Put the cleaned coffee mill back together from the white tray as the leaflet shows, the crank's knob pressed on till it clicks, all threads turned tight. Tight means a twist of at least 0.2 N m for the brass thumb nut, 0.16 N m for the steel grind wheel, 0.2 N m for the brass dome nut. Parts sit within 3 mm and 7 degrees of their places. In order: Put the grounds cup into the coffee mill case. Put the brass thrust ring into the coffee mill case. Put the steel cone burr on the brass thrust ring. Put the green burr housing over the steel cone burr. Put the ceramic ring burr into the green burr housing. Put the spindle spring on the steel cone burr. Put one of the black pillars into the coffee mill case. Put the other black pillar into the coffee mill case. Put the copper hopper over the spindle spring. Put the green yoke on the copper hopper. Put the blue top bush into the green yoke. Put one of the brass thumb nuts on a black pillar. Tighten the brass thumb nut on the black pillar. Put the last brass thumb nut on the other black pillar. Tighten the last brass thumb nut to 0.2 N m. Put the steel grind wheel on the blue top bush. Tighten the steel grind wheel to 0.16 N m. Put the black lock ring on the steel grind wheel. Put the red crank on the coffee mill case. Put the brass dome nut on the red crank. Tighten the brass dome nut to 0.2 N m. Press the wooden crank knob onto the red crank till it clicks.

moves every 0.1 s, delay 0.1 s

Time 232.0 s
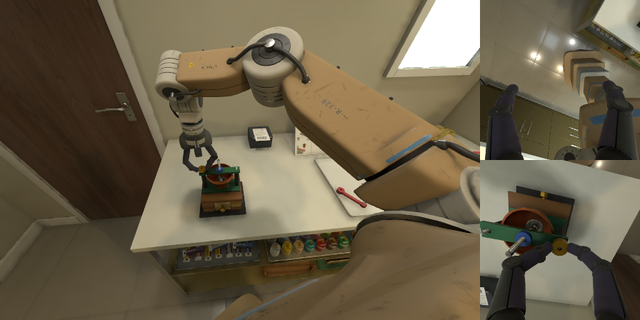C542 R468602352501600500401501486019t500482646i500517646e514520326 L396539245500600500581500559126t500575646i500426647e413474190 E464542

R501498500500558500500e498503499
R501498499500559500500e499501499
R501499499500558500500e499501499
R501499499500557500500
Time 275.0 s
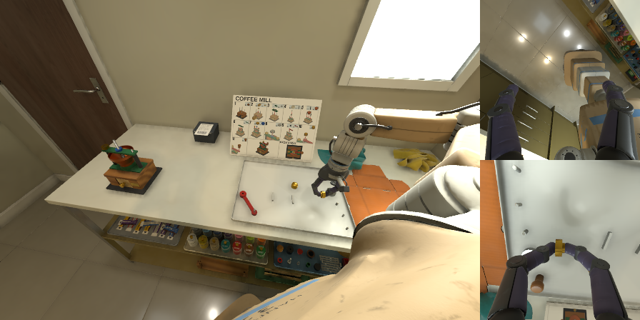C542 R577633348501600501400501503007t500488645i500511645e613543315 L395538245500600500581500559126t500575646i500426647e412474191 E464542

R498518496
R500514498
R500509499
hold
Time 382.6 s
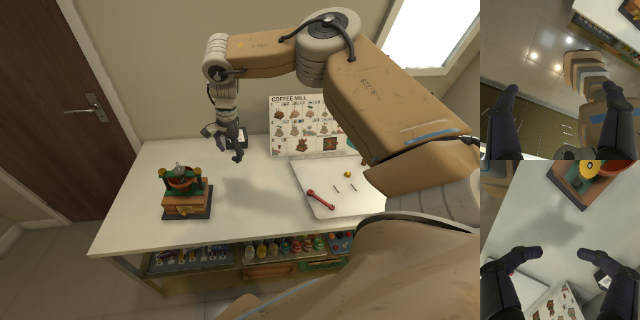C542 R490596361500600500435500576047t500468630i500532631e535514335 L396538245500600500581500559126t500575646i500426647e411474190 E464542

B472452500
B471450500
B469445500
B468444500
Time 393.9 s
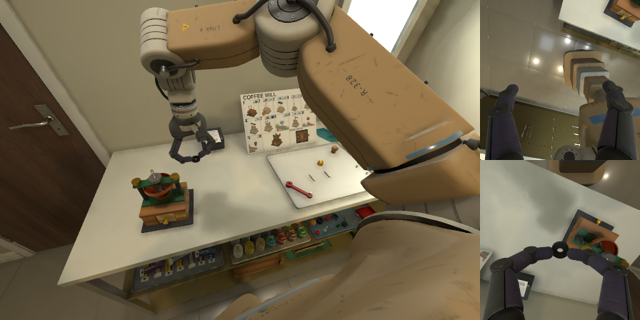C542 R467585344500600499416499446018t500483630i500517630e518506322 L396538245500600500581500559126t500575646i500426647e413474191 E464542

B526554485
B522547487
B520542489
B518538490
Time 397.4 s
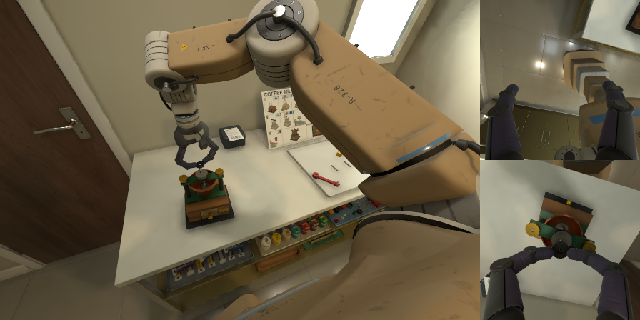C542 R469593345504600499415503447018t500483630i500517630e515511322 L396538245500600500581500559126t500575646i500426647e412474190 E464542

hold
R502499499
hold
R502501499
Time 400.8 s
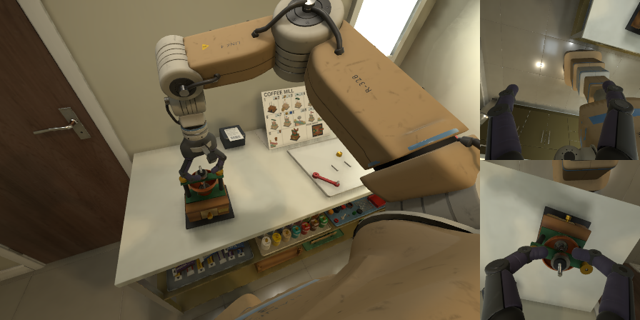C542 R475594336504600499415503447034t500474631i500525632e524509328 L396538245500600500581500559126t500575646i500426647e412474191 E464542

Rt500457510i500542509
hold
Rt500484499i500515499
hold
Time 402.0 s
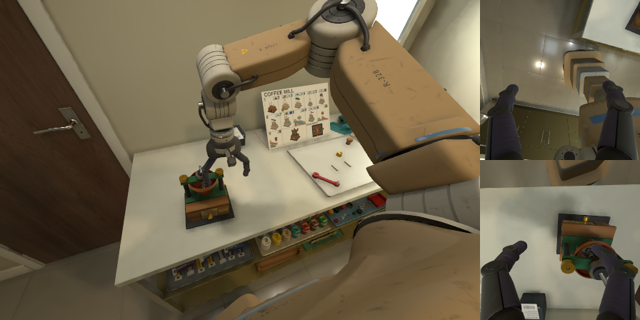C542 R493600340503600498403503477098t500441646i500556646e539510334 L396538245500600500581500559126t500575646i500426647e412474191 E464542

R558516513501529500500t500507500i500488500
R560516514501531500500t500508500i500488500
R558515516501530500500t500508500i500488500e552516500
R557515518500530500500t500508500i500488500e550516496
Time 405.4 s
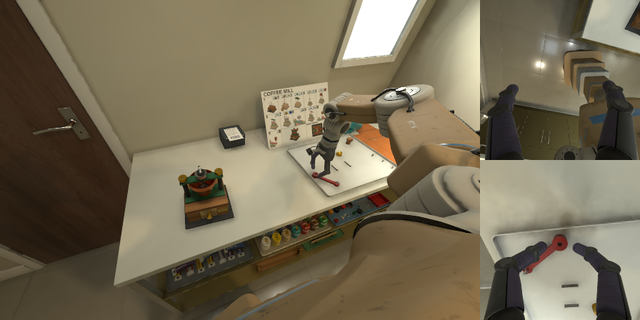C542 R586639384500600500480500598039t500472646i500528647e588544335 L395538245500600500581500559126t500575646i500426647e412474191 E464542

R500505498
hold
hold
hold
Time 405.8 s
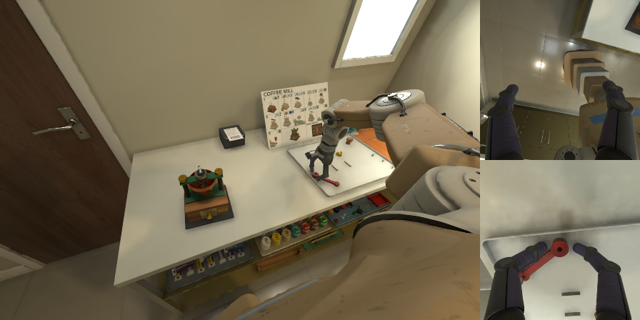C542 R586642384500600500480500598039t500472646i500528647e587546335 L395538245500600500581500559126t500575646i500426647e412474191 E464542

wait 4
Rt500511500i500489500
Rt500506499i500490498
Rt500515495i500476492
Rt500523490i500465483
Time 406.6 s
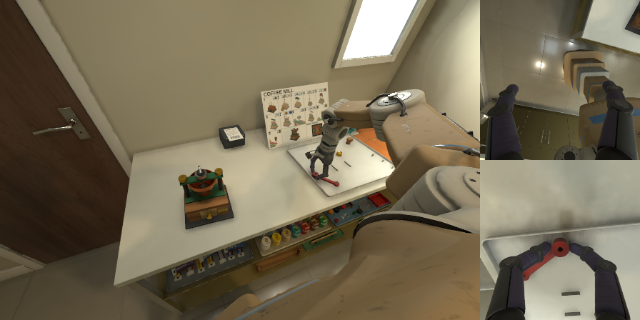C542 R586642384500600500480500598025t500478646i500520646e587546335 L395538245500600500581500559126t500575646i500426647e412474191 E464542

Rt500526488i500465481
Rt500525489i500467483
R500495499t500519492i500474488
R500492499t500504500i500493499
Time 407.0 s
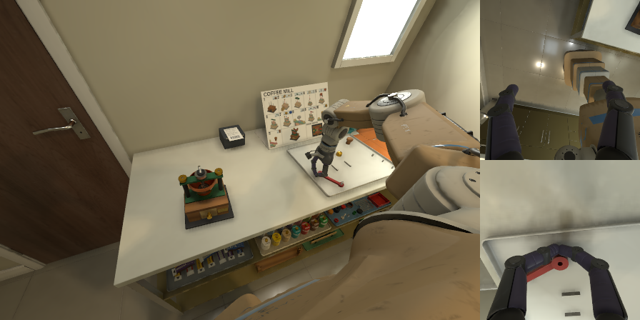C542 R586642384500600500480500598000t500492640i500503639e587546335 L395538245500600500581500559126t500575646i500426647e412474191 E464542

R500484498t500491506i500513508
R499476497i500513507
R499480498
R499490498t500497501
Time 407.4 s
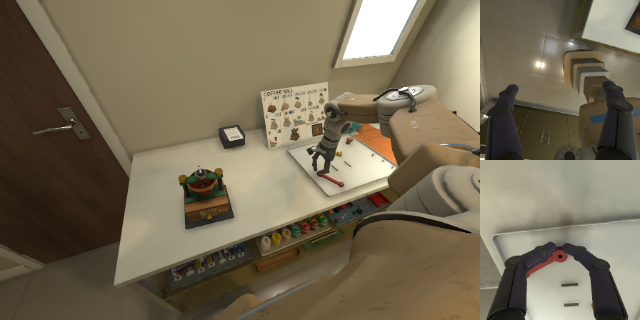C542 R586636384500600500480500598012t500485646i500513646e589543334 L395538245500600500581500559126t500575646i500426647e412474191 E464542

hold
hold
Rt500499500i500502500
R500498498t500489503i500512503
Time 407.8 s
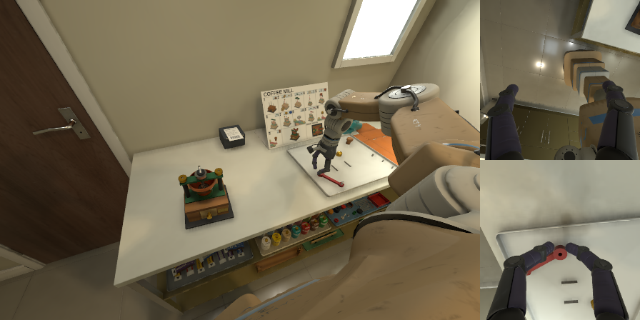C542 R586635384500600500480500598017t500483646i500516647e589542334 L395538245500600500581500559126t500575646i500426647e412474191 E464542

Rt500472505i500531505
Rt500455502i500544502
Rt500455497i500545497
Ri500532495
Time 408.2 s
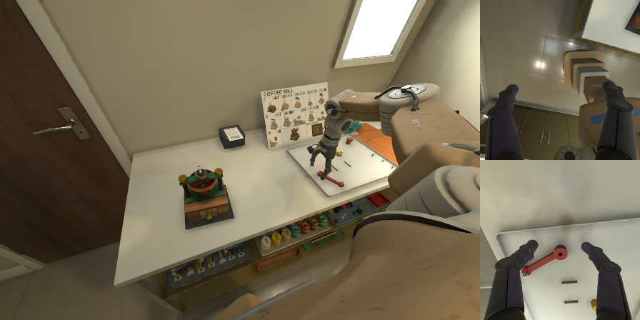C542 R586635384500600500480500598086t500448651i500550652e589542334 L395538245500600500581500559126t500575646i500426647e412474191 E464542

Rt500486496
Rt500494498
Ri500502499
R500498498500498500500t500504500i500494499
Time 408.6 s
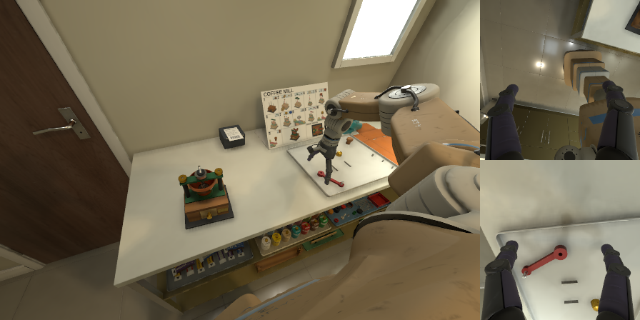C542 R586635384500600500480500598126t500426646i500574647e589542334 L395538245500600500581500559126t500575646i500426647e412474191 E464542

R502498498500489500500t500513500i500488499
R503497497501478500500t500513500
R505497496501471500500t500510500i500489500
R506497496500467500500t500507500i500488500
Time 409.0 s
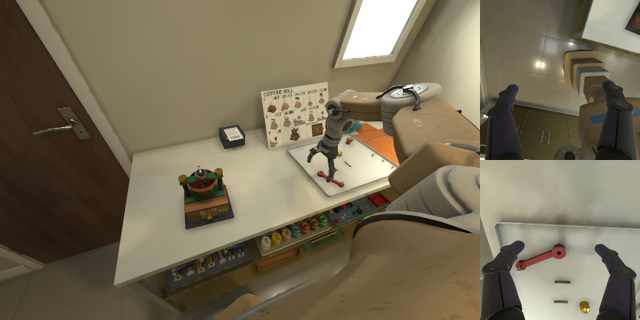C542 R587635384500600500460500592108t500438646i500562646e590542334 L395538245500600500581500559126t500575646i500426647e412474191 E464542

R506497496500466500500t500505500i500487500e501503499
R506497497500466500500t500505500i500488500
R507498496500465500500t500506500i500488496
R506497496500465500500t500507500i500488491
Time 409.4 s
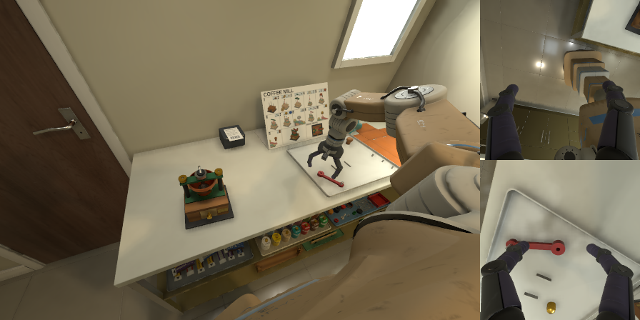C542 R590635383500600500422500562086t500445646i500548646e592542333 L395538245500600500581500559126t500575646i500426647e412474191 E464542

R506497496500465500500t500508500i500486485
R507497496500466500500t500508498i500488488
R507497496501466500500t500508495i500489493e504503497
R507497496501465500500t500508491i500490497
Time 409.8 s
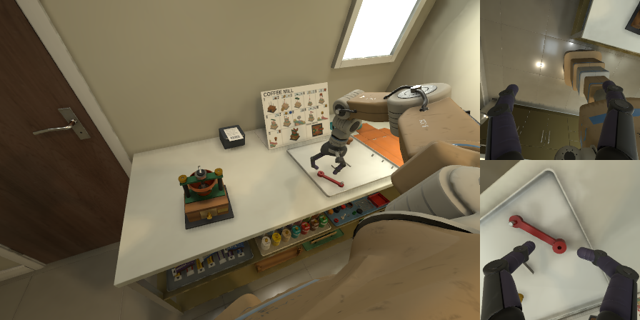C542 R592634382499600500401499516059t500455645i500531632e593541333 L395538245500600500581500559126t500575646i500426647e412474191 E464542

R508497496500465500500t500510489i500494499
R508497496500466500500t500512488i500494499
R507497496500466500500t500510492i500496500
R507497496501466500500t500508496
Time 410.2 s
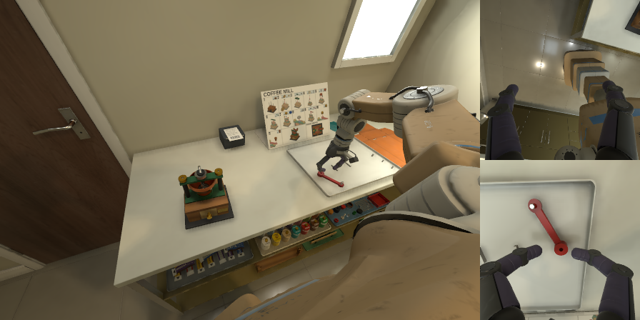C542 R596634381499600499406499467038t500468632i500523631e595541331 L395538245500600500581500559126t500575646i500426647e412474191 E464542

R507497496501469499500t500506499i500498500
R506497496500475499500t500505500e500504499
R503497497500485500500t500504500
Rt500506498i500493497
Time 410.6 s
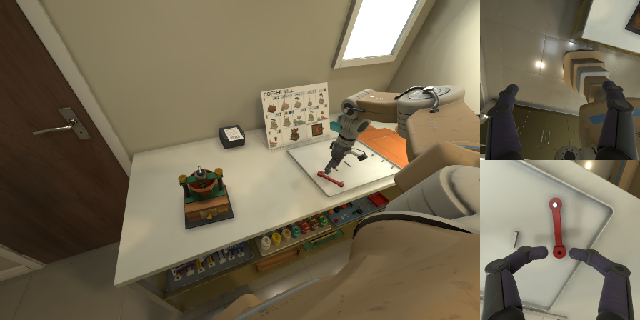C542 R598633380500600500426500433028t500476630i500520631e596541330 L395538245500600500581500559126t500575646i500426647e412474191 E464542

Rt500501499i500497499
Rt500505498i500490496
R500500498t500500501i500503501
R501509499500497500500
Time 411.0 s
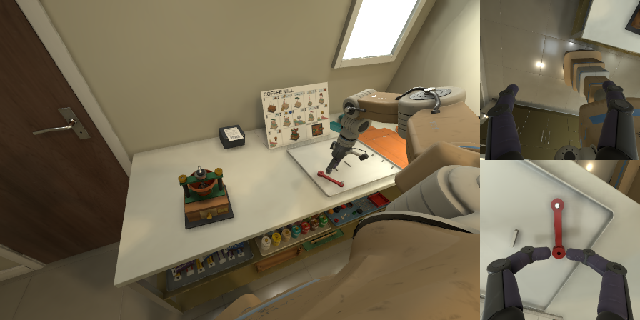C542 R598633380499600500428499431017t500480628i500514628e597542330 L395538245500600500581500559126t500575646i500426647e412474191 E464542

R501519501500494499500
R500524501
R499524499i500502501
R500518498
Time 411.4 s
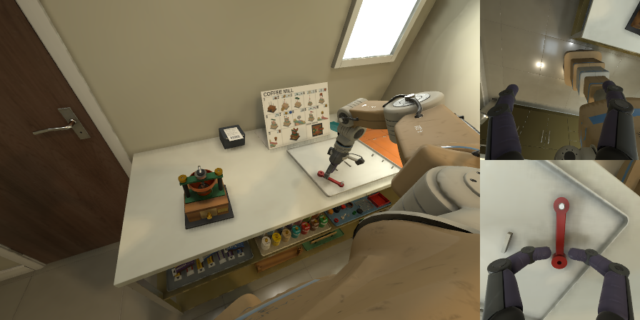C542 R599642380500600499431500427023t500480630i500519630e593545332 L395538245500600500581500559126t500575646i500426647e412474191 E464542

R500512498
R500505499
hold
hold
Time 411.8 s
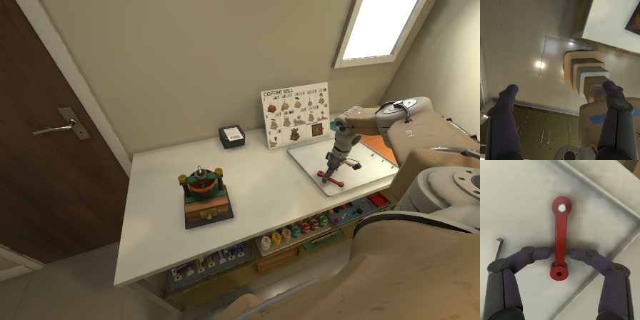C542 R599647381500600499431500427024t500479630i500520630e592549333 L395538245500600500581500559126t500575646i500426647e412474191 E464542

Rt500505500i500495500
hold
hold
Rt500503500i500495500
Ri500495500
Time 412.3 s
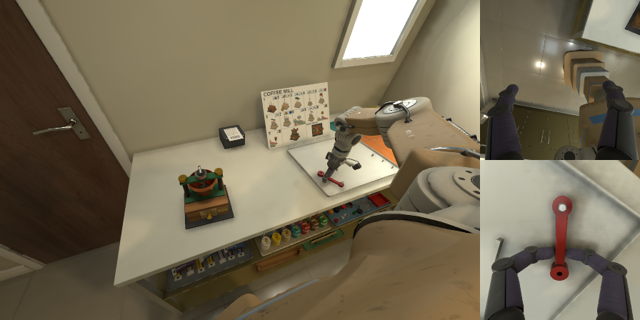C542 R599647381500600500431500427015t500484630i500516630e592549333 L395538245500600500581500559126t500575646i500426647e412474191 E464542

Rt500503500
Rt500498500i500499500
Rt500503498i500494497
Rt500507495i500487492
Rt500511494i500484490
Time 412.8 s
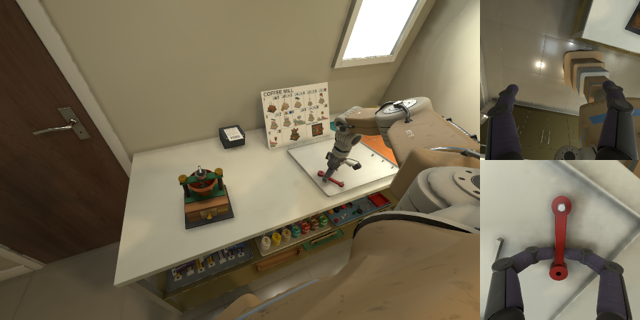C542 R599647381500600500431500427010t500485629i500512630e592549333 L395538245500600500581500559126t500575646i500426647e412474191 E464542

hold
R499494498t500511495i500484491
R499488498
R499477498
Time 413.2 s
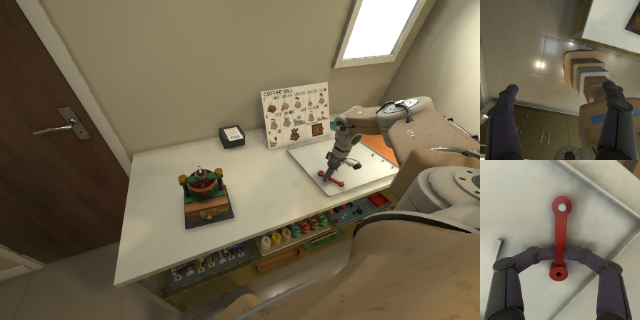C542 R599646380500600500431500427009t500487629i500512630e592548333 L395538245500600500581500559126t500575646i500426647e412474191 E464542

R495469497500499500500t500510494i500483490
R479466493500494500500
R462467488500489500500
R449470485500486500500
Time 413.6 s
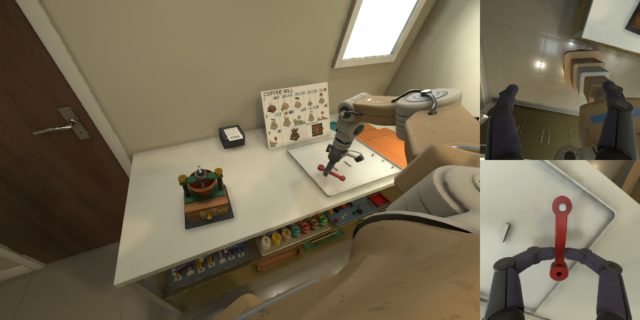C542 R593634379500600500435500424008t500487629i500512630e596543330 L395538245500600500581500559126t500575646i500426647e412474191 E464542

R444473484500485500500
R443474484499484500500
R442474484499484501500e485486509
R441475483499484501500e479480512
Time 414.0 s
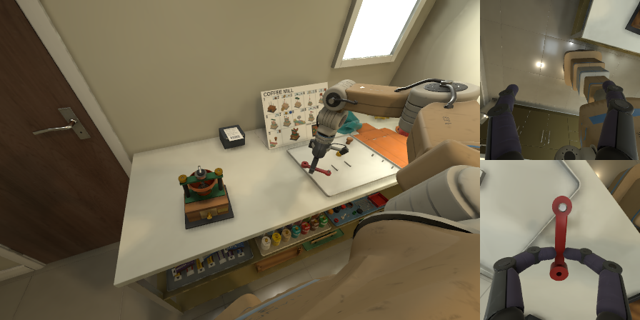C542 R567622373500600501456501410008t500487629i500512630e596537331 L395537245500600500581500559126t500575646i500426647e412474191 E464542

R442475482499484500500e472478514
R441474482499484500500e466477515
R442475483499485501500e465474512
R441474483499485501500e460474511
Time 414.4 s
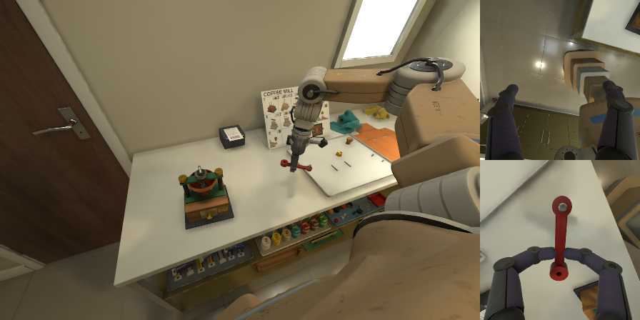C542 R547614367501600500475501403008t500487629i500512630e588530335 L395538245500600500581500559126t500575646i500426647e412474191 E464542

R443474483499486500500e457477509
R442475483500486500500e454475505
R442475483500487501500e452476502
R443474483499487501500e451479499
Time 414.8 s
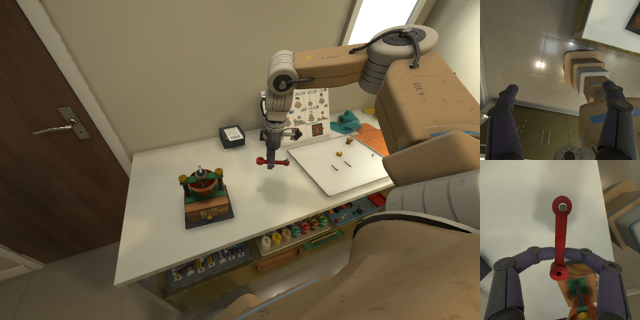C542 R522604360501600501495501400008t500487629i500512630e571519338 L396538245500600500581500559126t500575646i500426647e412474191 E464542

R443474484499487501500e448478494
R443474484500487500500e447478489
R442474484500487500500e445483486
R444475484500487501500e447488483
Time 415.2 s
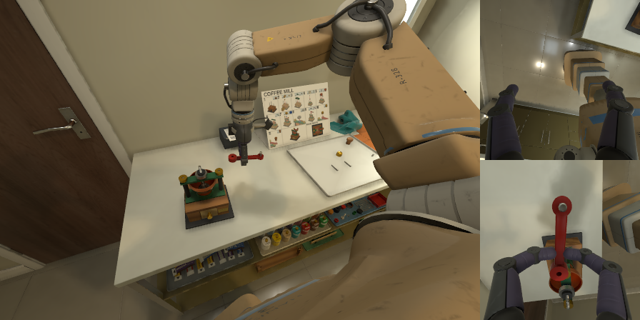C542 R499594354501600500514500401008t500487629i500512630e550509336 L396538245500600500581500559126t500575646i500426647e412474191 E464542

R447477484500488501500e449490480
R458480487500490501500
R470485490500493501500
R485492495
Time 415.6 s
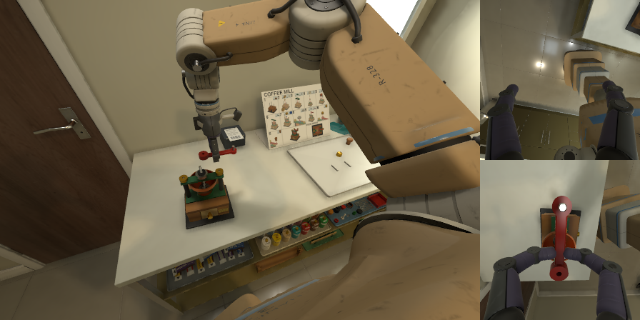C542 R479585349500600500530500404008t500487629i500512630e530505328 L396538245500600500581500559126t500575646i500426647e413474191 E464542

R496497498500499500500
hold
hold
hold
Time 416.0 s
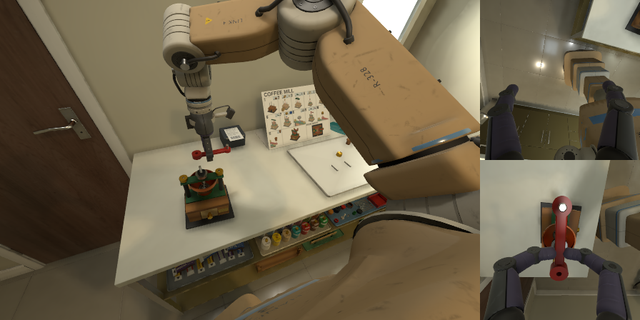C542 R476584348501600500531500405008t500487629i500512630e525504325 L396538245500600500581500559126t500575646i500426647e412474191 E464542

hold
R502499500
R503500500
hold
hold
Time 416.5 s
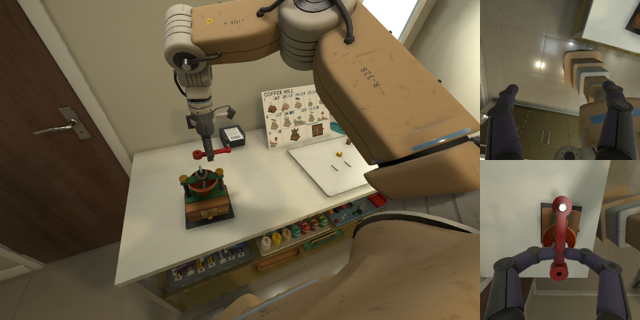C542 R476584348500600500531500405008t500487629i500512630e526505326 L396538245500600500581500559126t500575646i500426647e412474191 E464542

hold
R501508499
R501517499
R501520498499500499500
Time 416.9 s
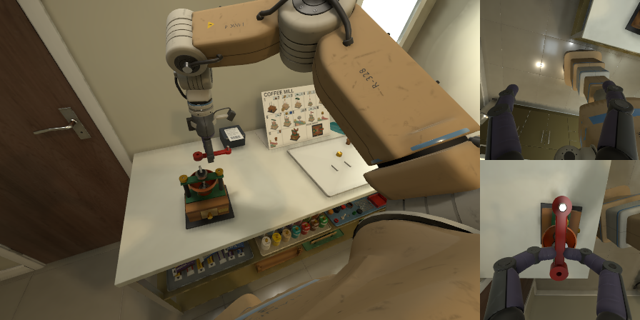C542 R476587348500600500531500405008t500487629i500512630e526505326 L396538245500600500581500559126t500575646i500426647e412474191 E464542

R501518499
R501513499
R502508499
R502503499
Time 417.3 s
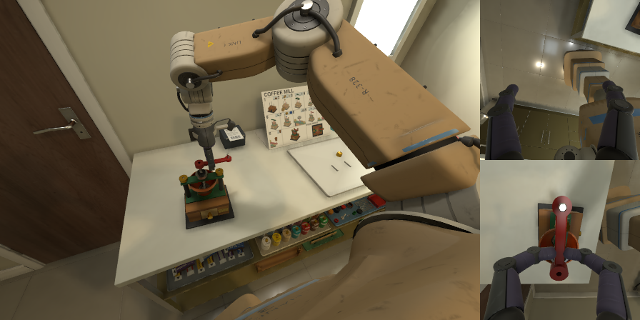C542 R476594348501600499531498405008t500487629i500512630e525510328 L396538245500600500581500559126t500575646i500426647e412474191 E464542

hold
hold
R501506499
R501513499
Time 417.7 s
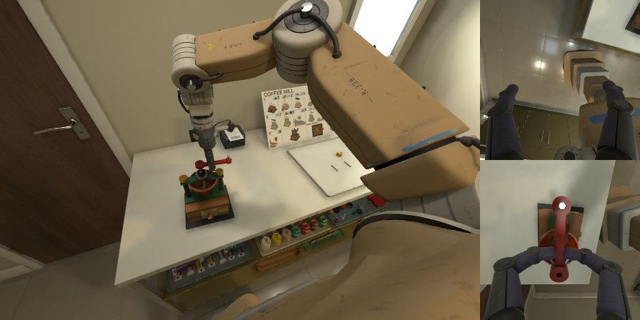C542 R476595348501600499531499405008t500487629i500512630e525511329 L396538245500600500581500559126t500575646i500426647e412474191 E464542

R501513499
R502508499
R502507499
hold
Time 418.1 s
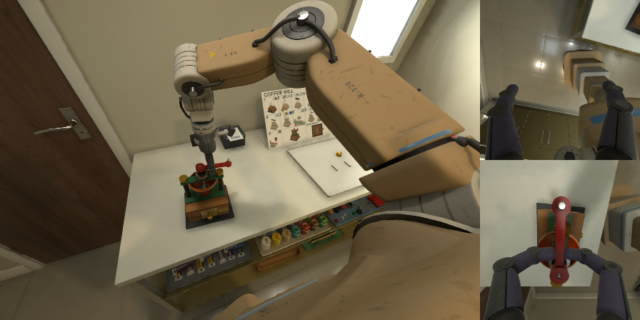C542 R476599348501600499531499405009t500487628i500512629e525513330 L396538245500600500581500559126t500575646i500426647e412474191 E464542

hold
Rt500509497i500484492
hold
R502502499500501497500
R502500499501501495500
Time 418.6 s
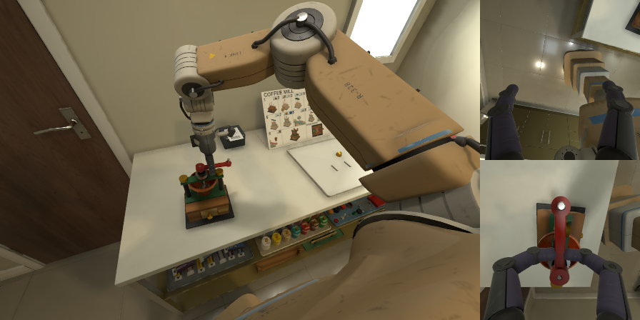C542 R476599348501600499531499405007t500487627i500511628e525513330 L396538245500600500581500559126t500575646i500426647e412474191 E464542

R501498499501501494500
R501497499502501494500
R501497499
R502497499501500498500
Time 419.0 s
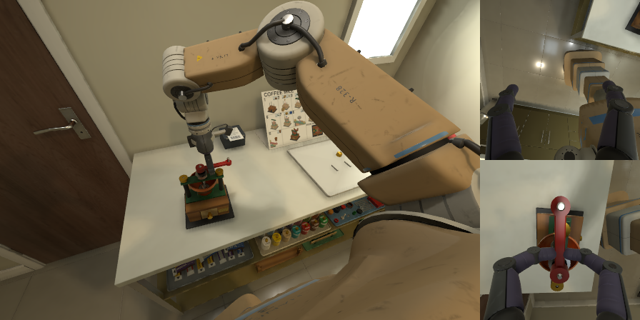C542 R476599348509600500530498405008t500487629i500512630e519513326 L396538245500600500581500559126t500575646i500426647e412474191 E464542

hold
hold
R501501499499501502500
R501503499499501503500
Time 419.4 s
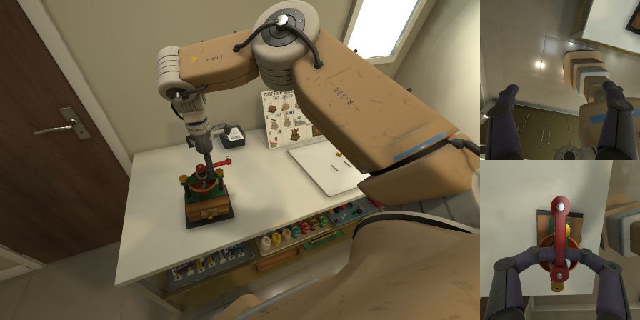C542 R476598348510599501530498405008t500487629i500512630e518513326 L396538245500600500581500559126t500575646i500426647e412474191 E464542

R501505499499501503500
R501504499500501503500
R501502499
R501500499500500501500
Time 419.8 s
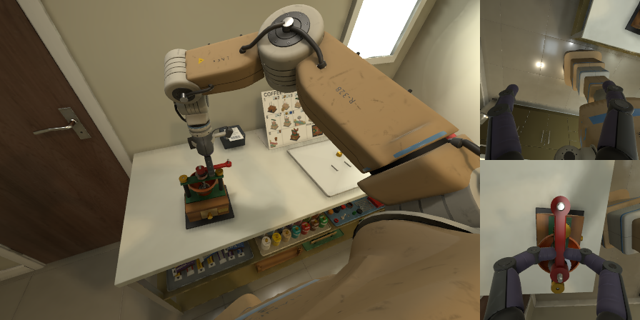C542 R476600348506600500529498404008t500487629i500512630e521514328 L396538245500600500581500559126t500575646i500426647e412474191 E464542

hold
hold
Rt500505497i500491495
Rt500500499i500499500
Rt500498500i500502500
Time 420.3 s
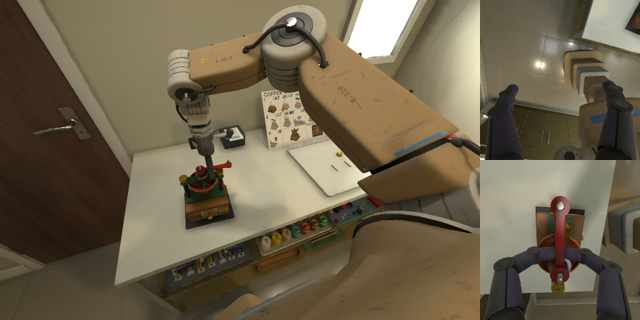C542 R476601348506600500529498404008t500487629i500512630e521514328 L396538245500600500581500559126t500575646i500426647e412474191 E464542

Rt500496500i500504500
Rt500496500
hold
Rt500499500i500502500
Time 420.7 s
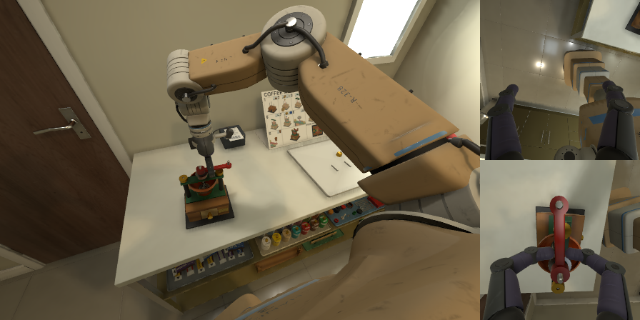C542 R476601348506600500529498404015t500483629i500515630e521514328 L396538245500600500581500559126t500575646i500426647e412474191 E464542

hold
R504496500t500500501
R509490502
R518485504
R528484507i500501500
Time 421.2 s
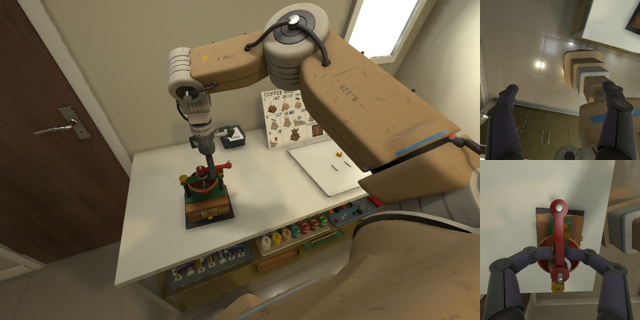C542 R478599348506600500529498404019t500482630i500517630e523513329 L396538245500600500581500559126t500575646i500426647e413474191 E464542

R536484509
R538484510
R533485509
R527487507
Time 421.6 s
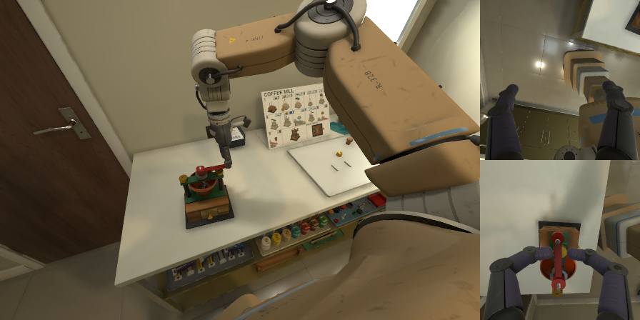C542 R490593352505600500529499404019t500482630i500518630e535508332 L396538245500600500581500559126t500575646i500426647e412474191 E464542

R518492504
R508496501
hold
hold
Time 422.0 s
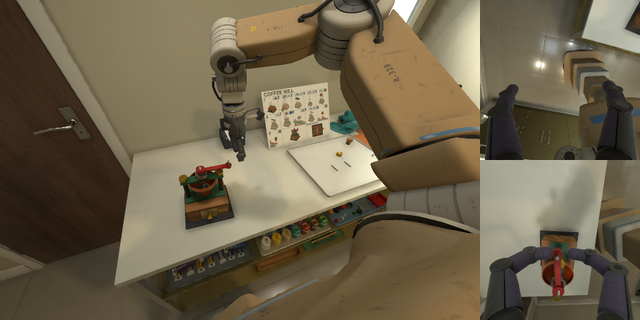C542 R498589355505600500529498404019t500482630i500518630e542506333 L396538245500600500581500559126t500575646i500426647e412474191 E464542

hold
hold
R500498498
hold
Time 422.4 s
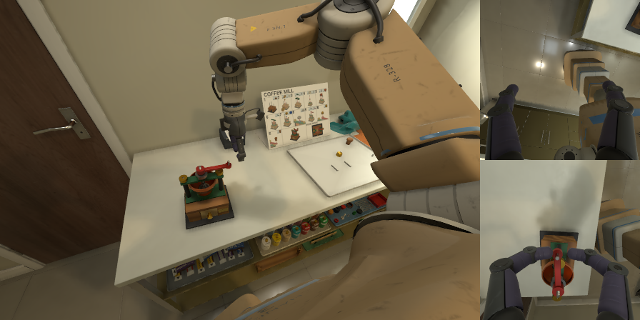C542 R498589355506600500529498404019t500482630i500518630e542506333 L396538245500600500581500559126t500575646i500426647e412474191 E464542

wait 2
Rt500497503i500502503
Rt500487511i500514512
Rt500468517i500534518
Rt500455514i500543514
